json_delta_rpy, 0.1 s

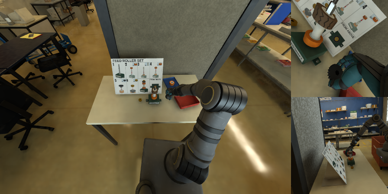R 527 24 876, 0 0 -100, 95 30 0, 45, tips 13 10 104, 20 67 105, 5 67 105. Base. Camera 14 166 1510, 61 6 -79, 10 -100 0

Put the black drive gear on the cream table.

{"arm": {"position": {"x": -0.1, "y": 0.3, "z": -7.4}, "grip": 0.37}}
